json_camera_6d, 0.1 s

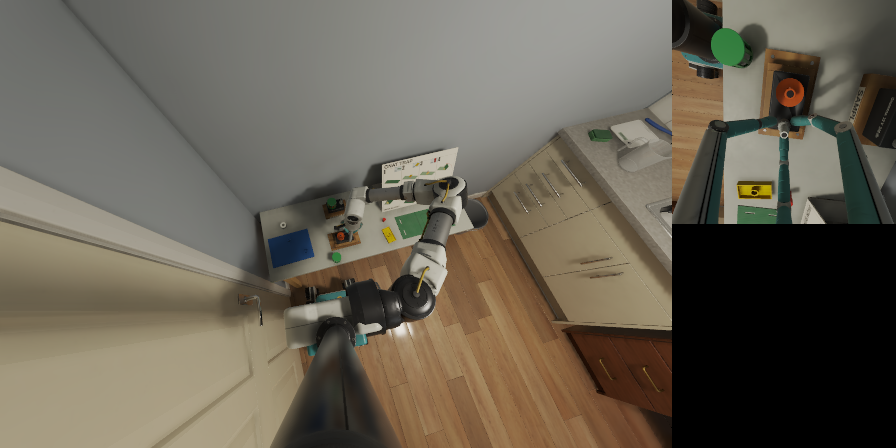R 77 50 1200, 0 36 93, 11 -93 36, 25, tips 0 -19 199, 16 9 200, -16 9 200. Camera 1211, 0 -36 -93
{"arm": {"position": [0.077, 0.050, 1.200], "rotation": [-0.993, -0.106, 0.044, 0.115, -0.926, 0.359], "gripper": 0.025, "thumb": [0.000, -0.019, 0.199], "index": [0.016, 0.009, 0.200], "middle": [-0.016, 0.009, 0.200]}}

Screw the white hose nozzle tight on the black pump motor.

{"arm": {"position": [0.077, 0.052, 1.201], "rotation": [-0.867, 0.466, -0.178, -0.499, -0.807, 0.316], "gripper": 0.025, "thumb": [0.000, -0.019, 0.199], "index": [0.016, 0.009, 0.200], "middle": [-0.016, 0.010, 0.200]}}
